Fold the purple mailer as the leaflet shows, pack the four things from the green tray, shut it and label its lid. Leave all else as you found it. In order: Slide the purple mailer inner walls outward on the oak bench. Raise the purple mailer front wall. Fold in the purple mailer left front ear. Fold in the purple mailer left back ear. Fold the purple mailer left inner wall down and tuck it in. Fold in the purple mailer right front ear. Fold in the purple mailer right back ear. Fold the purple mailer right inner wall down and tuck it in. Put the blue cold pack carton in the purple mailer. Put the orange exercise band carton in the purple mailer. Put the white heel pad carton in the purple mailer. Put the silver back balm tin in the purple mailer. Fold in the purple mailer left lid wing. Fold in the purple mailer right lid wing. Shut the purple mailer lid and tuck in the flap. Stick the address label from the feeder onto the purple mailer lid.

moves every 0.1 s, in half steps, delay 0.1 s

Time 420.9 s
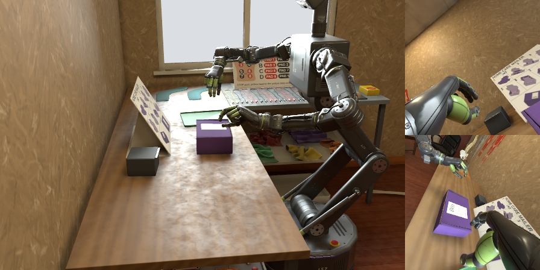C521 R518626727492598484461482409068t515505624i524588626m506588625r490540566l479539560e571597815 L521628625409542499542591500014t515468624i523440625m506439625r490460566l479461559e626607574

R510478562
R502492520498504501500
hold
hold
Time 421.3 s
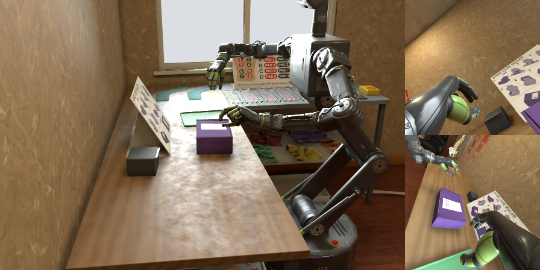C521 R519623738489598481453479414068t515505624i524588626m506588625r490540566l479539560e583591824 L521628625409542499542591500014t515468624i523440625m506439625r490460566l479461559e626606574

R502498499
hold
L503492495t500512500i500487500m500487500
L503486482t500524500i500477500m500477500
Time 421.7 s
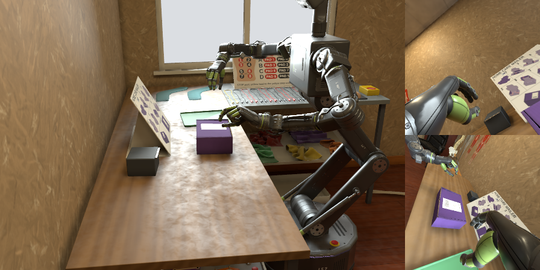C521 R519623738490598482453479414068t515505624i524588626m506588625r490540566l479539560e583591824 L521628625409542499542591500015t515468624i523439625m506438625r490460566l479461559e626606574

L501480472t500524500i500475500m500476500
L501478470i500485500
L501476472
L503478472
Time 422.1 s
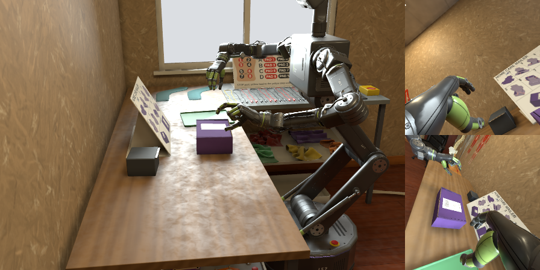C521 R519623738490598482453479414068t515505624i524588626m506588625r490540566l479539560e583591824 L521624620409542499542591500066t515493624i523413625m506413625r490460566l479461559e628601572

L503478472
L501478472
L501482479
L501490489
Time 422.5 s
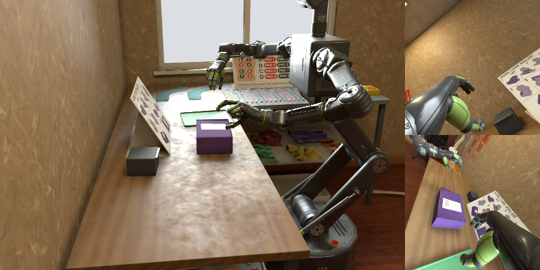C521 R519623738490598482453479414068t515505624i524588626m506588625r490540566l479539560e583591824 L522620614409542499542591500068t515495624i523412625m506412625r490460566l479461559e630594570

L501496497
hold
hold
hold
